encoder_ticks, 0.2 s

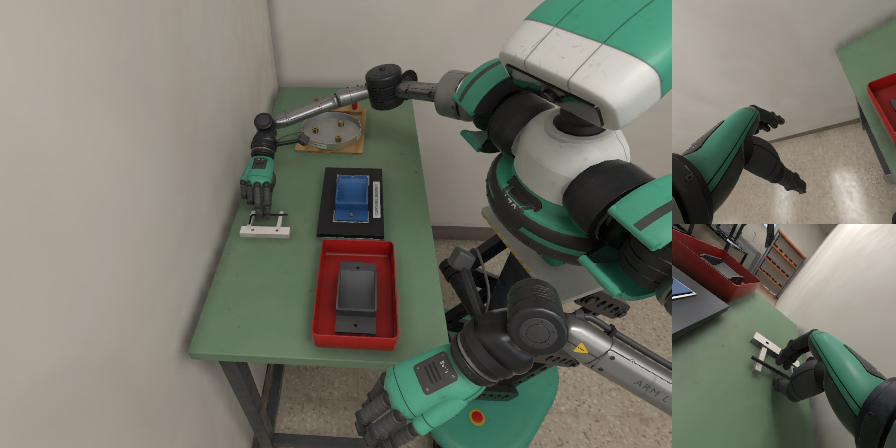R joints 77 62 -77 66 147 -64 -89, 576 -306 21, 15 39 -91, 30 86 41, 18, tips 15 30 124, 24 63 126, 7 63 126, -10 40 66, -21 39 59. L joints 98 83 -72 129 74 -77 46, 463 279 169, 0 0 -100, -100 1 0, 96, tips 15 10 124, 21 -102 125, 4 -104 125, -12 -104 121, -28 -102 104. Torso joints 212. Base. Camera 594 440 695, -18 -68 -71, -96 28 -2
2922,2758,1169,2803,3721,1315,1031,18,15,30,124,24,63,126,7,63,126,-10,40,66,-21,39,59,3158,2992,1234,3515,2885,1171,2575,96,15,10,124,21,-102,125,4,-104,125,-12,-104,121,-28,-102,104,212,0,0,2048

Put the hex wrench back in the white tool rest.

2940,2772,1177,2824,3708,1308,1062,24,15,24,126,23,63,126,7,63,126,-10,40,66,-22,40,59,3159,2993,1234,3516,2886,1171,2575,96,15,11,124,21,-103,126,4,-103,126,-12,-104,121,-28,-103,103,212,0,0,2048
